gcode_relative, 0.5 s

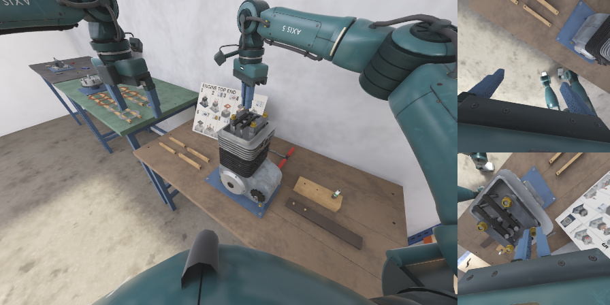R 572 -128 361, 0 0 -100, 95 32 0, 11. L 525 183 386, 0 0 -100, -46 -89 0, 110. Base. Head -7 43. Camera 112 -11 582, 73 -9 -68, -13 -99 0

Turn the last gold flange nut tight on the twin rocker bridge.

T1 G91 G1 X0.1 Y0.9 Z-0.1 A-0.4 B0.0 C-64.2 S7.4
